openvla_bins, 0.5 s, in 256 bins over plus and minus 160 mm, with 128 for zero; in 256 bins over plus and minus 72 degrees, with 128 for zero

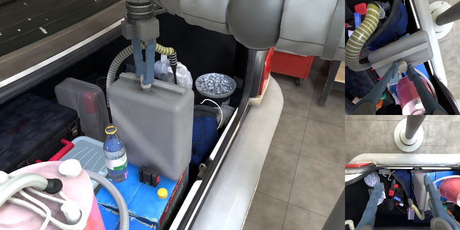R 237 -283 758, 1 79 62, -29 59 -75, 124. L -73 -105 790, 0 79 62, 51 53 -68, 25. Camera 922, 0 -79 -62

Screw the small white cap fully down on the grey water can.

128 128 128 128 128 128 255 128 128 128 129 199 185 30
